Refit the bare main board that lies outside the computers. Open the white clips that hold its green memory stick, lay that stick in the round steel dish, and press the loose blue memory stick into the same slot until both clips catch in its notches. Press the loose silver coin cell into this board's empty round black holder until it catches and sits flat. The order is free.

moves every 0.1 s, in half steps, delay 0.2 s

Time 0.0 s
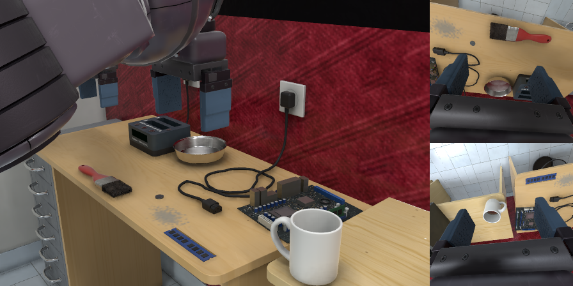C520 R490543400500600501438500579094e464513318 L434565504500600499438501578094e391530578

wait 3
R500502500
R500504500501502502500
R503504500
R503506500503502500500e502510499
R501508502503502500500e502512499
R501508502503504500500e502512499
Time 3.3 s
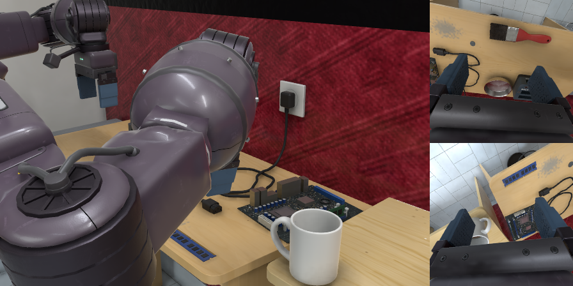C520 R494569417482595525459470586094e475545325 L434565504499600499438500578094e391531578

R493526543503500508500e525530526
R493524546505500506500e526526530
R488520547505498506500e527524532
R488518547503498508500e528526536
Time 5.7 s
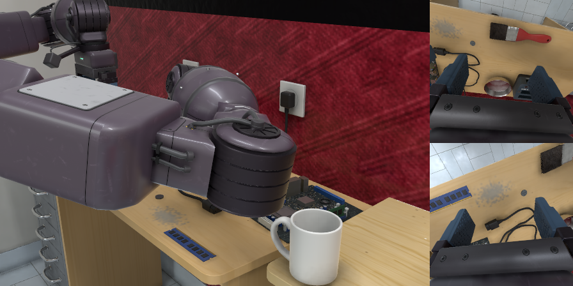C520 R472588471468593519452466581094e509551379 L434565504500600499438501578094e391530578

R492506516494498492500e511468534
R493504513494498492500e508466534
R496504511494498492500e509466531
R499504508495498491500e506466528
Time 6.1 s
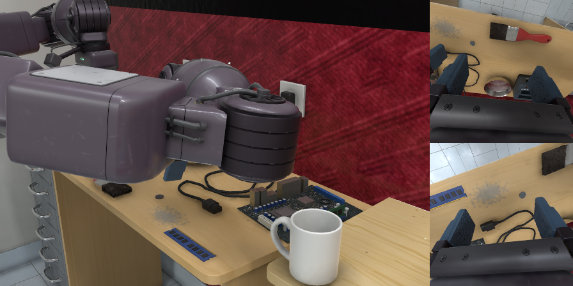C520 R470590475472595514449473581094e512545387 L434565504500600499438501578094e391531578

R501504507495500491500e505466526
R502502506495500491500e502464526
R502502503494500492500e501466524
R505502504494500492500e503466523
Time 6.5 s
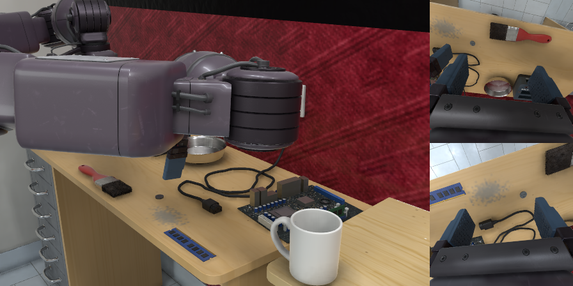C520 R469591477478597510446480582094e513537394 L435565504500600499438501578094e391531578

R505502504495500491500e502468522
R507502502495500491500e499468518
R507500499495500491500e498468517
R507500499495502491500e499472516
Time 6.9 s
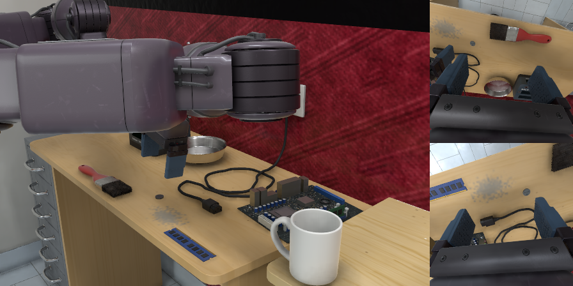C520 R470592478485599506446486583094e514530399 L435565504500600499438501578094e391531578

R510502500497502492500e500474513
R510500500497500492500e499474511
R509496498497502492500e497474510
R508496497498502494500e496476508
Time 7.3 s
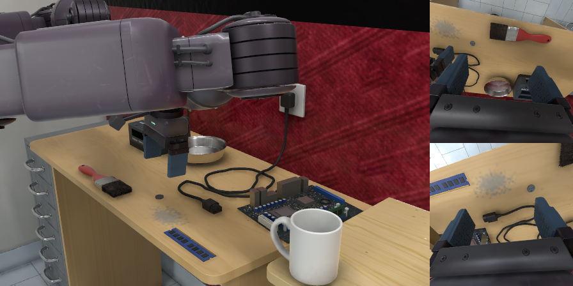C520 R471592478490599503446492584094e513524402 L434565504500600499438501578094e391531578

R509502498498502494500e498482507
R509502498e496484508
R507498499499500496500e498484507
R506496498499500496500e496486508
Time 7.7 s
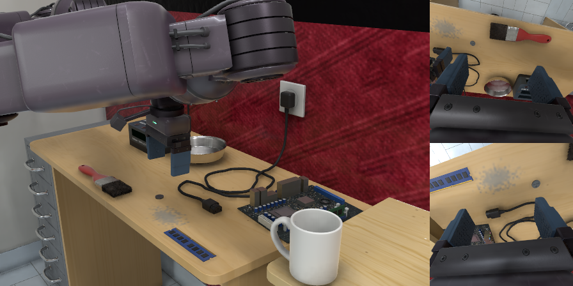C520 R474592477496600501446497584094e513519404 L434565504500600499438501578094e391531578

R506500498498500497500e498490504
R504498499498502497500e498492504
Re500494503
R503500500
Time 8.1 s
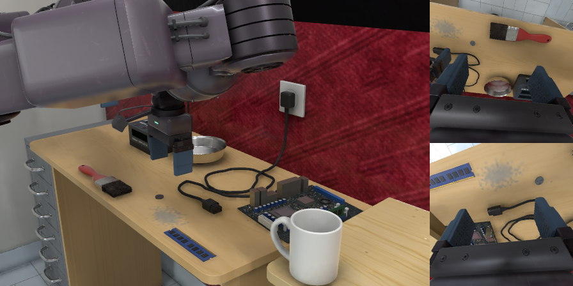C520 R475591477499600500446499584094e512516405 L434565504500600499438501578094e391531578

hold
hold
hold
hold
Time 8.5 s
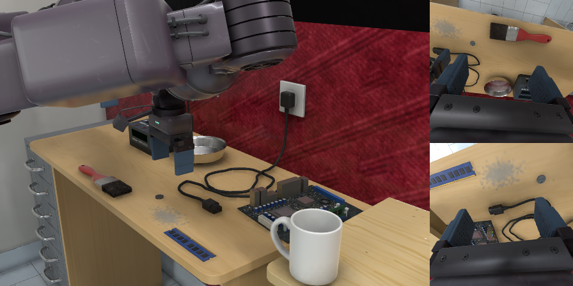C520 R476591477499600500447500585094e512515405 L435565504500600499438501578094e391531578

hold
R491510517502500499460 L493504518
R480518536502500499460 L487508538
R470530559499500498460 L481512560
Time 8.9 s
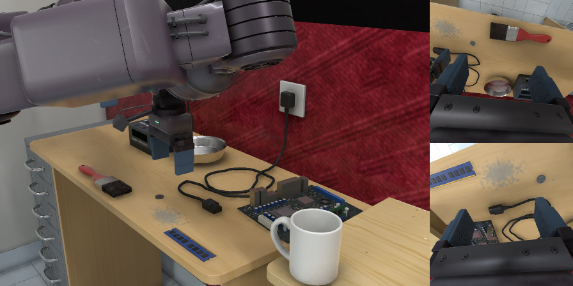C520 R476591477500600500447500585094e512515405 L434565504500600499438501578094e391531578

R465538570e491524593 L478514573
R465544570e487526588 L474516578
R468544560502498499460e486530574 L475514575
R477544543503498500468e490532553 L481512560
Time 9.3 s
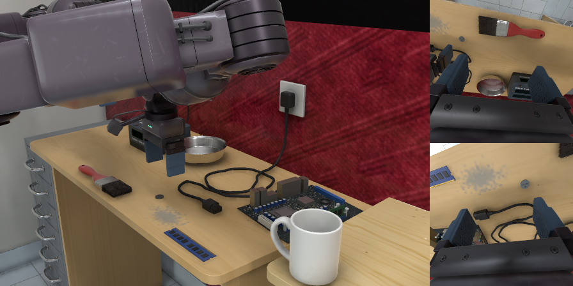C520 R470597488500600499447501585083e511519420 L431567516500600499438501579094e378532584

R488538527 L486510544
R496522511 L493504523
hold
R500500500
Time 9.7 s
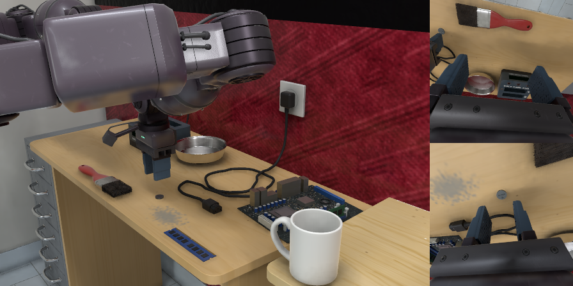C520 R465607498500600500447500585036e509526433 L426570529500600499438501578094e363532588

R500502500
hold
L500500500
R500510497
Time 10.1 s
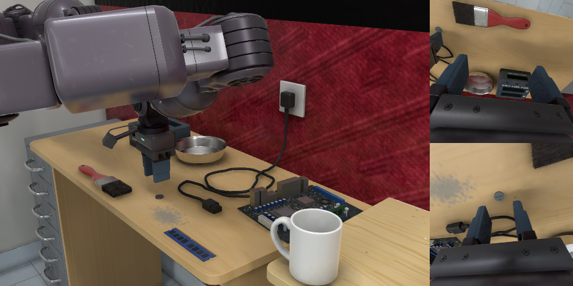C520 R465608499500600500447500585036e509527433 L426570530500600499438500578094e362531588

R501534494
R499550493
R501548494
R500538497
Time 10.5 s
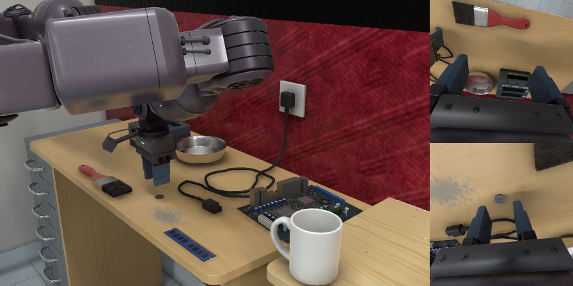C520 R465611498500600501447500585036e509529433 L426570530500600499438500578094e362531588

R499528498
R499518498e498504507
Re496498505 Le497492500
hold
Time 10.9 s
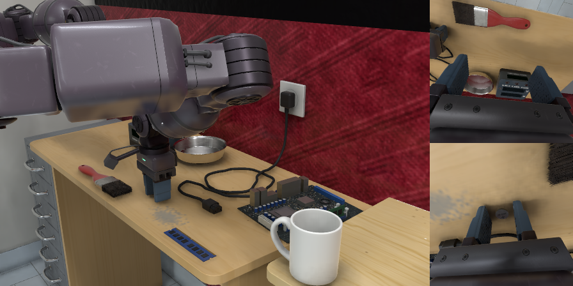C520 R464619497500600500447500585036e509535434 L426570530500600499438500578094e362531588

hold
hold
R502502499
R502498499499500498480
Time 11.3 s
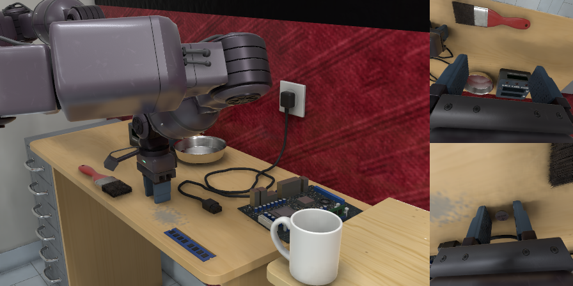C520 R464620497500600501447499585036e508534434 L426570530500600499438500578094e362530588

hold
R500496500
hold
hold
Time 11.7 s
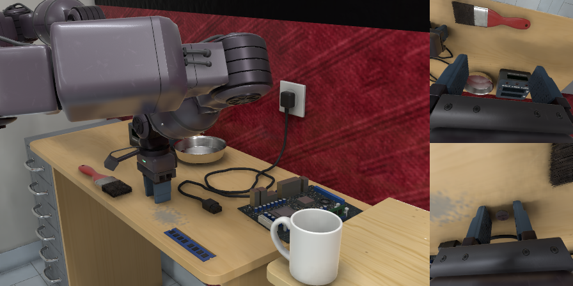C520 R465620497500600500447500585036e508534434 L426570530500600499438500578094e362530588

hold
hold
hold
R500498500
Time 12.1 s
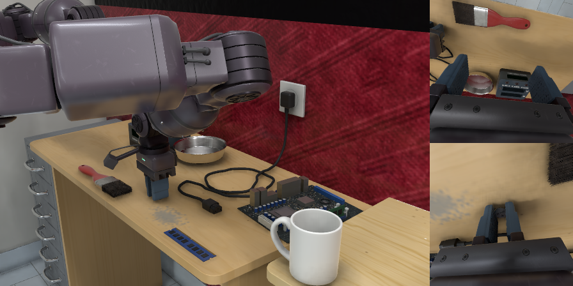C520 R465619497501600500447500585016e508533434 L426570530500600499438500578094e362530588

R503476500
R508450501
R520434500
R538436496
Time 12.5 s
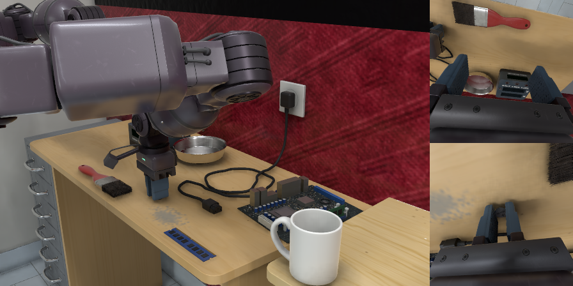C520 R465617497500600500447500585016e509532434 L426570530500600499438500578094e362530588

R569460492e510468454
R597484488498502501500e511482449
R609496487e511492449
R610500486e509498455
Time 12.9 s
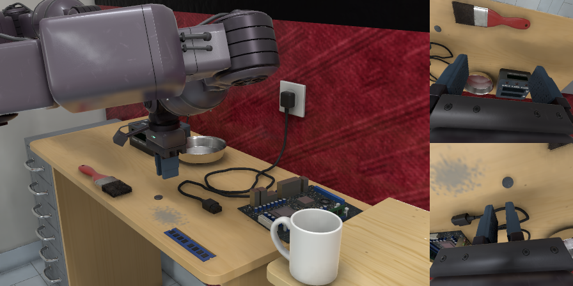C520 R473605496501600500446500584016e510524426 L426570530500600499438500578094e362530588

R611502487e508502461
R611500487e506504468
R611500487e503506475
R609500487500500500500e501506482
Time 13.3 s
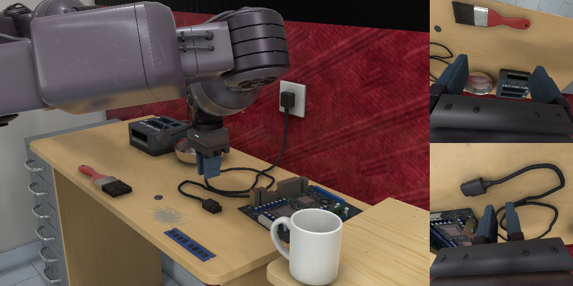C520 R497604494500600500447500585016e512524416 L426570530500600499438500578094e362530588

R610500486e501510489
R611502487e500512497
R609502487
R607502488
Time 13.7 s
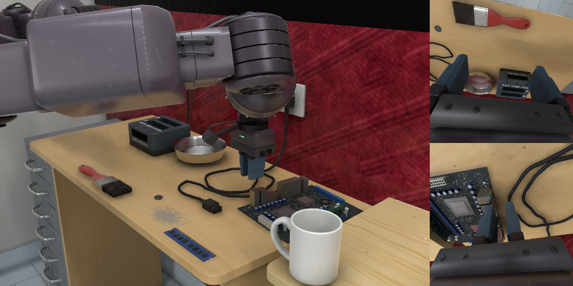C520 R522604491500600500447500585016e513525412 L426570530500600499438500578094e362530588

R601512487
R591524490
R572532492
R554530494499500498500
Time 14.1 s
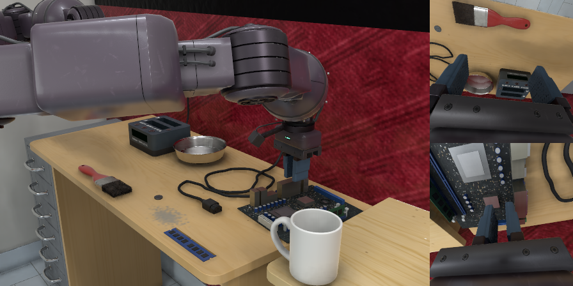C520 R545605488500600500447500585016e513530414 L426570530500600499438500578094e362530588

R528520496
R508508501
R501502502500500500500
hold
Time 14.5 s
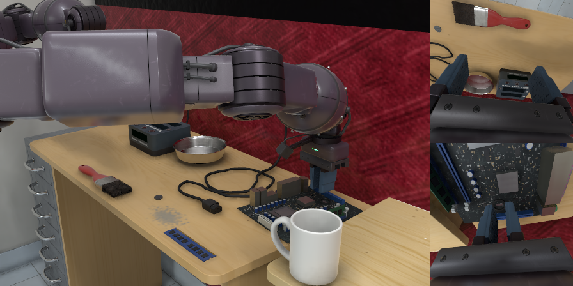C520 R558611487500600500447500585016e512537419 L426570530500600499438500579094e362530588

hold
hold
hold
R481478502500502500520e505474486
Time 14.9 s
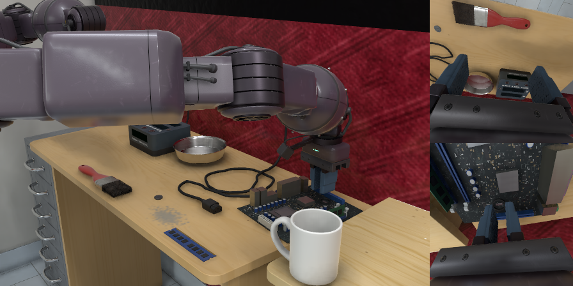C520 R558611487500600500447500585016e512537420 L426570530500600499438500578094e362530588

R458460505503504500500e506458472
R433460509
R412474510
R399492513
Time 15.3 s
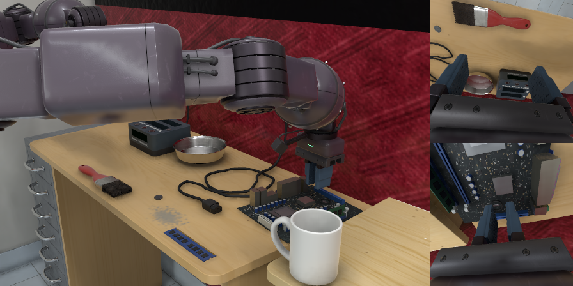C520 R553607488500600500448500586024e513532417 L426570530500600499438500578094e362531588

R393500515
R390500514e499480496
R390498514e498480504
R390498514e497486510
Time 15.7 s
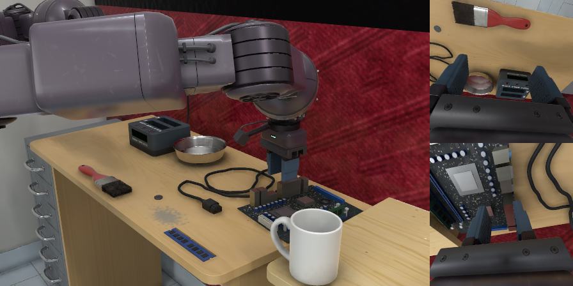C520 R532604490500600501449499586036e513527412 L426570530500600499438500578094e362530588

R390502514e498492514
R391500516e497494522
R390500514500502500500e496496531
R391500513e495496536
